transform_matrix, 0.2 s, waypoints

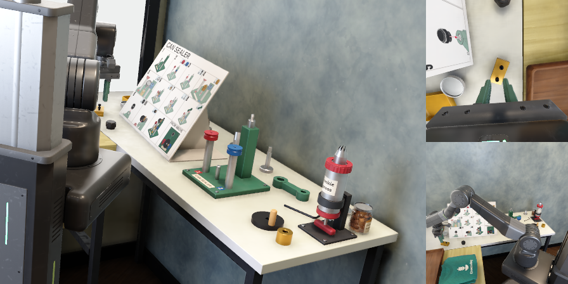R 709 177 52, 0 0 -100, -69 72 0, 26. Base. Camera -1194 -546 642, 93 15 -33, 21 -97 14
matrix: -0.724 -0.690 -0.003 0.709 -0.690 0.724 0.000 0.177 0.002 0.002 -1.000 0.052; gripper: 0.026
base: 0.000 0.000 0.000

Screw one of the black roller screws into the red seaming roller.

matrix: -0.728 -0.686 -0.002 0.707 -0.686 0.728 0.003 0.178 0.000 0.003 -1.000 0.038
base: 0.000 0.001 0.000
